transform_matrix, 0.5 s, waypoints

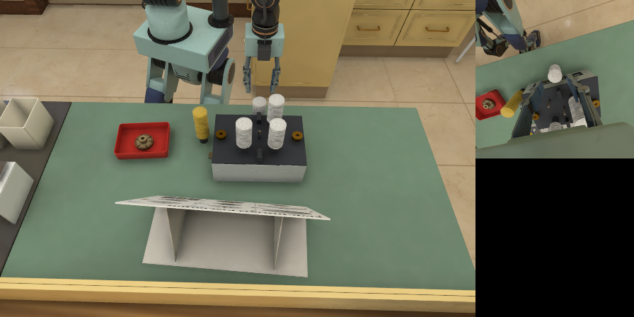R 158 368 177, 1 0 -100, -36 93 0, 58. Camera 838 583 858, -51 -22 -83, -39 92 0
matrix: -0.934 -0.358 0.008 0.158 -0.358 0.934 -0.001 0.368 -0.007 -0.003 -1.000 0.177; gripper: 0.058

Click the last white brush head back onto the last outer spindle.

matrix: -0.934 -0.358 0.006 0.158 -0.358 0.934 0.002 0.368 -0.006 0.000 -1.000 0.097
